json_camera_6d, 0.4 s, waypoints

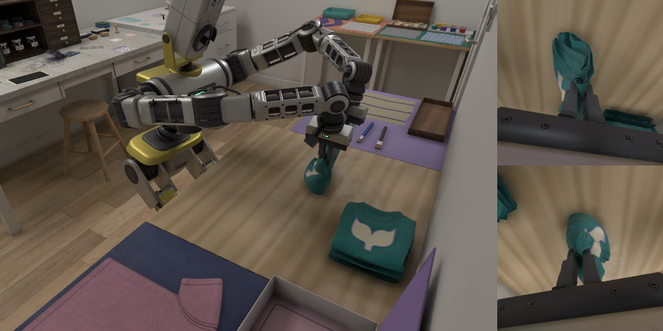R 213 -20 1001, 6 67 74, -88 -32 36, 10. L 263 -71 1083, -19 90 40, 84 36 -40, 10. Base. Camera 660, 1 -83 -56
{"right": {"position": [0.213, -0.020, 1.001], "rotation": [-0.478, 0.672, -0.566, -0.876, -0.324, 0.357], "gripper": 0.010}, "left": {"position": [0.263, -0.071, 1.083], "rotation": [0.506, -0.258, 0.823, 0.841, 0.360, -0.404], "gripper": 0.010}, "base": [0.000, 0.000, 0.000]}

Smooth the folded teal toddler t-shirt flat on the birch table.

{"right": {"position": [0.206, -0.015, 0.993], "rotation": [-0.499, 0.665, -0.556, -0.865, -0.335, 0.374], "gripper": 0.008}, "left": {"position": [0.259, -0.066, 1.075], "rotation": [0.523, -0.252, 0.814, 0.830, 0.370, -0.418], "gripper": 0.007}, "base": [0.000, 0.000, 0.033]}
